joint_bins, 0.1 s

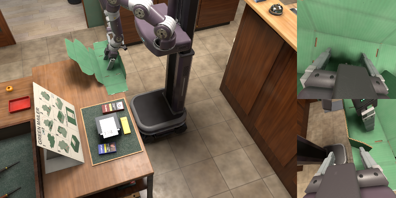R joints 29 54 18 127 -97 -39 -29, 276 -149 43, 3 70 -71, 100 -1 3, 80. L joints -40 54 9 122 33 -28 6, 380 -5 20, 41 -1 -91, -2 -100 0, 94. Torso joints 797. Base. Camera 559 1323 1270, -21 -59 -78, -94 33 0

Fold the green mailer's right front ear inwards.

126 134 128 124 125 119 131 217 128 128 128 128 128 128 128 255 128 128 128 128
